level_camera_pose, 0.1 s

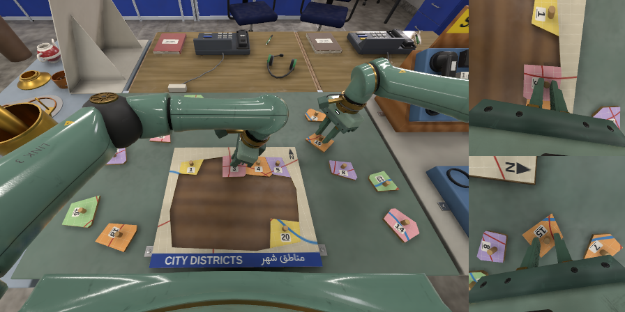R 298 472 387, -16 99 -6, -35 0 94, 28. L 1 466 287, -34 94 4, 12 0 99, 14. Base. Head 0 57. Camera 500, 0 84 54, 100 0 0
R574618347484599494465500594028 L500616322466594504512500599014 B500500500 E500500

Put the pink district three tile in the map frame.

R574618347484599494464500593000 L500617322466594505513500599023
